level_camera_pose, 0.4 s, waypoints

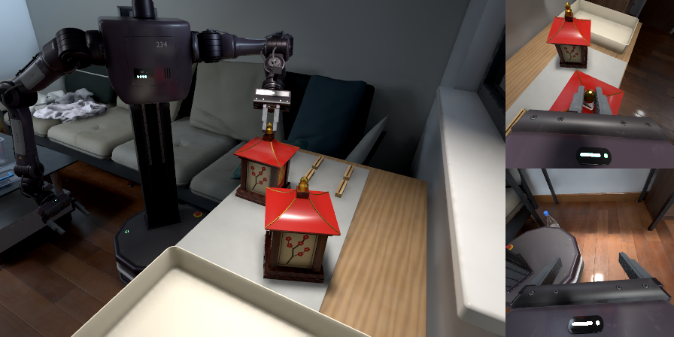R -669 815 931, 77 57 -27, -32 0 -95, 110. L 68 336 832, -6 67 -74, -100 0 9, 20. Base. Camera 1338, 3 50 87, 100 -5 0
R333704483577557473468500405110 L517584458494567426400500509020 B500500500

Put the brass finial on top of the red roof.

L517585458493567426400500509035
